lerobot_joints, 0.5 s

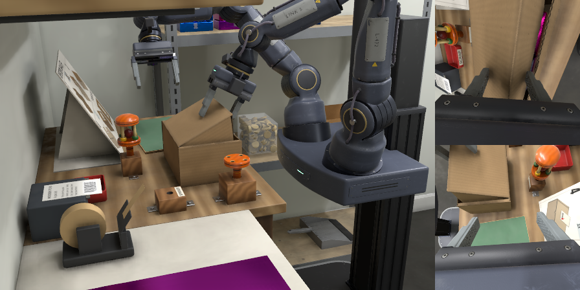R joints 5 36 19 63 7 80 -81, 558 -98 197, -1 62 -79, 100 1 0, 100. L joints -65 13 -40 114 -33 41 -46, 446 108 138, 48 0 -88, -88 -1 -48, 64. Torso joints 464. Base. Camera 747 1219 479, -25 -91 -34, -96 27 -3
{"right_j1.pos": 4.9, "right_j2.pos": 35.6, "right_j3.pos": 19.5, "right_j4.pos": 63.2, "right_j5.pos": 6.5, "right_j6.pos": 79.7, "right_j7.pos": -80.6, "right_grip.pos": 91, "left_j1.pos": -64.6, "left_j2.pos": 13.2, "left_j3.pos": -40.0, "left_j4.pos": 114.1, "left_j5.pos": -32.6, "left_j6.pos": 41.4, "left_j7.pos": -45.6, "left_grip.pos": 58, "t1.pos": 463.5, "forward.pos": 0.0, "left.pos": 0.0, "turn_left.pos": 0.0}

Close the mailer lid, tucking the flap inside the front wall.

{"right_j1.pos": 4.9, "right_j2.pos": 35.5, "right_j3.pos": 19.5, "right_j4.pos": 63.3, "right_j5.pos": 6.5, "right_j6.pos": 79.7, "right_j7.pos": -80.5, "right_grip.pos": 91, "left_j1.pos": -52.8, "left_j2.pos": 19.8, "left_j3.pos": -33.8, "left_j4.pos": 100.0, "left_j5.pos": -11.8, "left_j6.pos": 63.2, "left_j7.pos": -64.5, "left_grip.pos": 91, "t1.pos": 463.4, "forward.pos": 0.1, "left.pos": -0.2, "turn_left.pos": 0.0}
